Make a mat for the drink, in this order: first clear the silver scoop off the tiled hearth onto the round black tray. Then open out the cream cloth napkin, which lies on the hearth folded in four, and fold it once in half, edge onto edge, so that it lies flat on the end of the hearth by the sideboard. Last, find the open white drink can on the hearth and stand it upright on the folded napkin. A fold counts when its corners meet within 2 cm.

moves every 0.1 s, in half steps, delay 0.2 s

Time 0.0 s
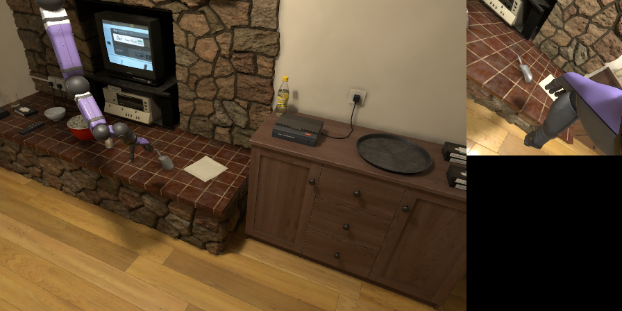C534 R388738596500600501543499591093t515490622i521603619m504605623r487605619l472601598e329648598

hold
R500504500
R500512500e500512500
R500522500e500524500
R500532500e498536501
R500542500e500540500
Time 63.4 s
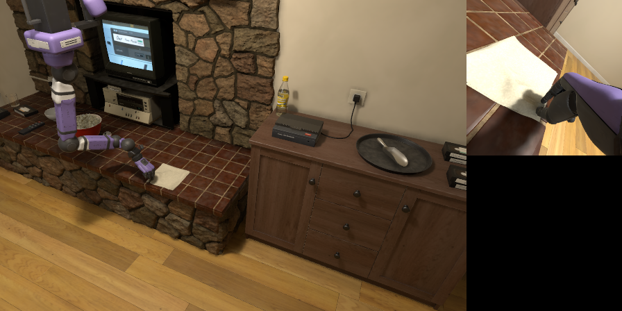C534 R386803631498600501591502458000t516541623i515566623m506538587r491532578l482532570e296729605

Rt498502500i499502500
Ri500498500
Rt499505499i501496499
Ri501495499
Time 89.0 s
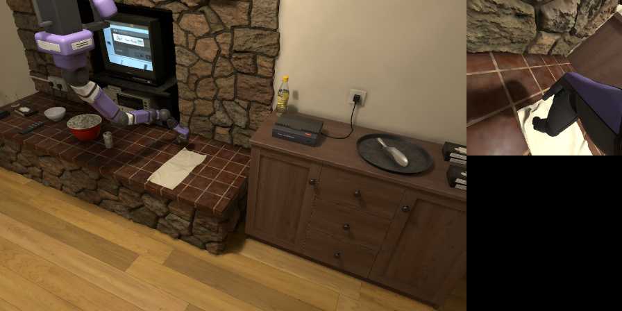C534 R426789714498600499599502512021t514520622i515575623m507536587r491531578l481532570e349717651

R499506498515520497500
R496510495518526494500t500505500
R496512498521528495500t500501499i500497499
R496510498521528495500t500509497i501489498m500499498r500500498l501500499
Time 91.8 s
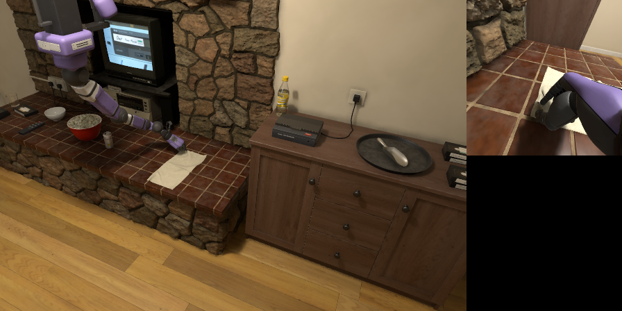C534 R425804714525588540584500446000t515534622i516561622m506537587r491531578l482532570e347714657

Rt500504500i499506501
Rt500505500
Rt500505500
Rt500505500i500501500
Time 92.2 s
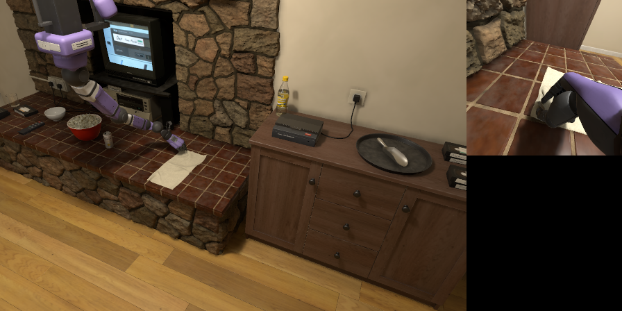C534 R425804714525588540584500446000t515538622i515568623m506537587r491531578l482532570e347714657

Rt500504498i501494499m500499498r500500499l501500500
Rt499502499i500498500m500499499r500500499
Rt499503499i500495499r499500500
Ri500499500m500499500r499500500l500500501
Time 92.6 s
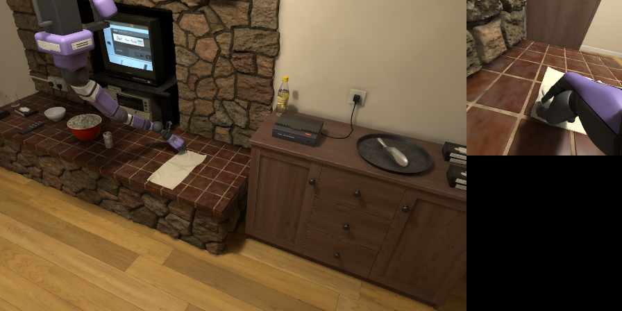C534 R425804714525588540584500446000t516541622i515566623m506537587r491531578l482532570e347714657

Ri500498500r499500500
Rr501500500
Ri501498499r501500500
Rt500504499i501496499
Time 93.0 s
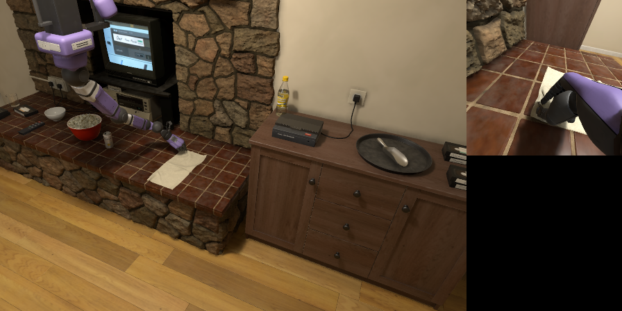C534 R425804714525588540584500446000t515540623i516564622m506537587r491531578l481532570e347714657

Ri500498500
Rt500506499i499504501
Rt499501499i499504501
Ri500499500
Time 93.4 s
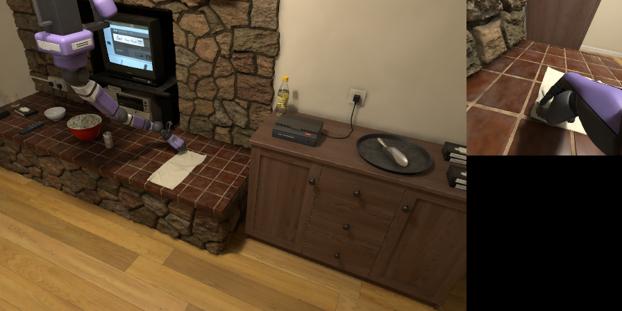C534 R425804714525588540584500446000t516541623i516561622m506537587r492531579l482532571e347714657

Rt499501499i500496499
Ri501495499
Rt500501499i501496499
Ri500503501
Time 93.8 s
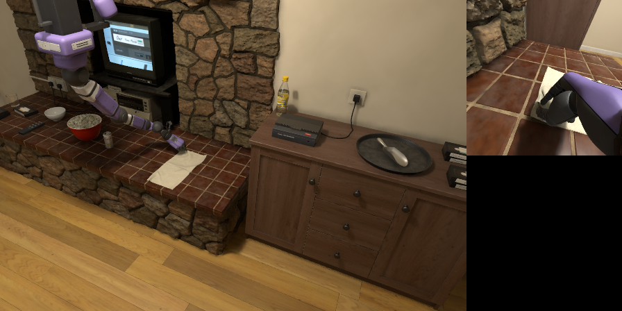C534 R425804714525588540584500446000t515540623i516561622m506537587r492531579l482532571e347714657

hold
Rt499500500i499504501
Ri500497499
hold
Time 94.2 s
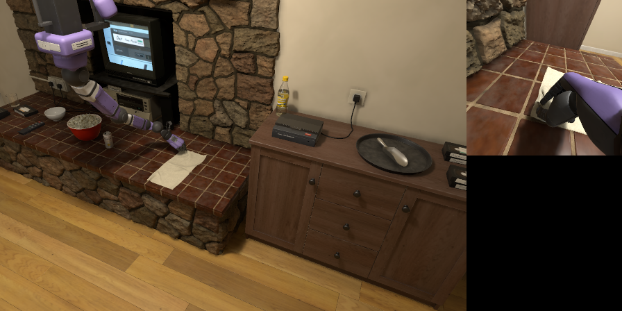C534 R425804714525588540584500446000t516540622i516563622m506537587r492531579l482532571e347714657

hold
Ri499504501
Ri499506501
Ri499505501
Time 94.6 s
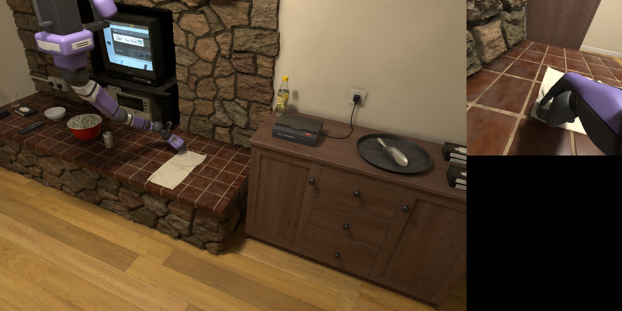C534 R425804714525588540584500446000t515539622i516559621m506537587r492531579l482532571e347714657

Ri500501500
hold
hold
hold
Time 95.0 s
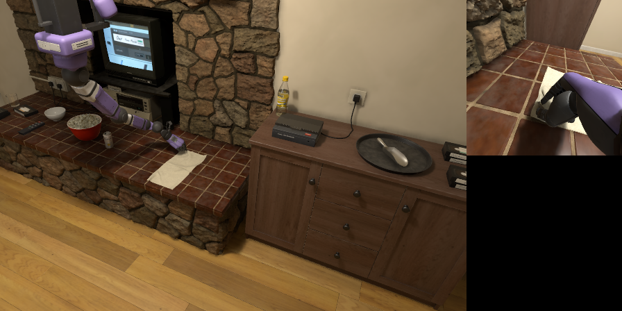C534 R425804714525588540584500446000t515539623i515564622m506537587r492531579l482532571e347714657

Ri500501500
hold
hold
Ri500501500
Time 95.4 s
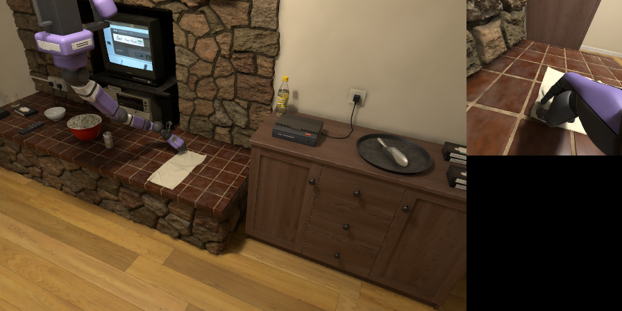C534 R425804714525588540584500446000t515539622i516564622m506537587r492531579l482532571e347714657

Rt501505498i500502500m500499499r500500498l501500499
Ri500501500m500498496r500499496l501500497
Rl501499496
Rm500498496r500499496l501499496
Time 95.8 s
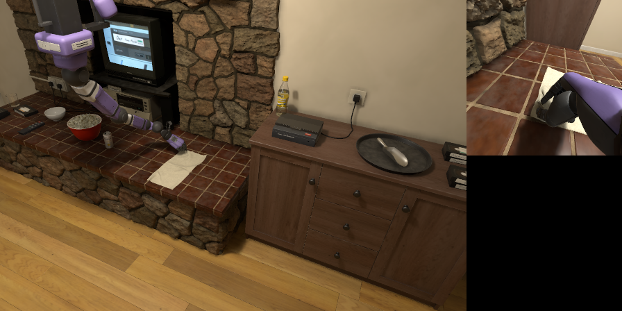C534 R425804714525588540584500446000t515540622i516565622m506536587r492532578l482532570e347714657

Rm500498496r500499496l501499497
Rm500498496r500499496l501500498
Rm500498496r500499496l501500498
Rm500498496
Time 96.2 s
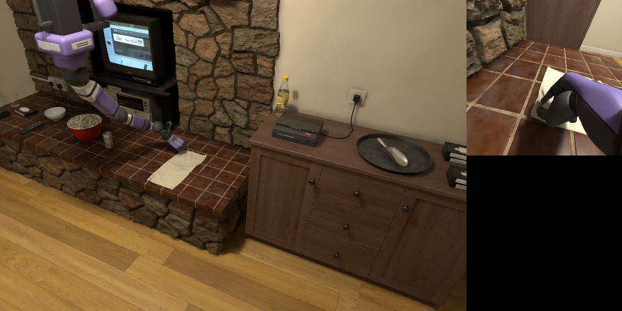C534 R425804714525588540584500446000t516541621i516565622m506535584r492530574l483531565e347714657

Rm500499496
hold
hold
hold
